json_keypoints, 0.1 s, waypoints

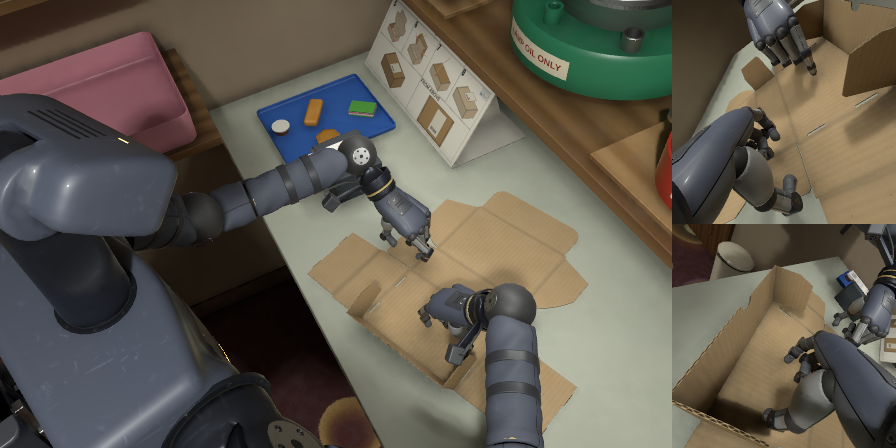R 482 -72 22, 2 0 -100, -6 100 0, 44, tips 14 6 124, 15 88 124, 6 43 75, -10 40 66, -21 39 60. L 562 105 19, 1 -10 -99, -14 99 -10, 31, tips 16 -15 107, 16 -78 107, 6 -44 74, -9 -40 66, -22 -39 60. Base. Camera 42 -448 1064, 35 52 -78, 75 -65 -10
{"right": {"points": [479.5, -72.4, 141.6, 483.8, -104.4, 21.7, 479.9, -40.5, 21.5], "thumb": [14.3, 6.5, 123.6], "index": [14.9, 87.7, 124.2], "middle": [6.3, 43.4, 74.5], "ring": [-9.6, 40.4, 66.0], "little": [-21.5, 39.0, 59.8]}, "left": {"points": [560.5, 116.6, 138.0, 558.0, 129.6, 16.1, 565.1, 79.6, 21.2], "thumb": [16.1, -15.3, 107.2], "index": [15.9, -78.1, 107.4], "middle": [6.2, -44.1, 74.4], "ring": [-9.5, -40.0, 66.0], "little": [-21.6, -38.9, 59.6]}, "base": [0.0, 0.0, 0.000]}

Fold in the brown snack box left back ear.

{"right": {"points": [475.9, -72.7, 129.6, 478.2, -105.9, 9.7, 474.3, -39.9, 9.5], "thumb": [15.3, 4.5, 123.6], "index": [15.4, 89.5, 123.7], "middle": [6.3, 43.4, 74.6], "ring": [-9.6, 40.4, 66.1], "little": [-20.8, 39.3, 59.2]}, "left": {"points": [589.6, 142.2, 129.9, 587.7, 154.2, 8.0, 594.1, 104.9, 13.3], "thumb": [16.0, -14.9, 107.5], "index": [16.5, -78.4, 107.2], "middle": [6.2, -44.0, 74.4], "ring": [-9.6, -40.0, 65.4], "little": [-21.4, -38.9, 59.1]}, "base": [-0.2, 0.0, 0.000]}
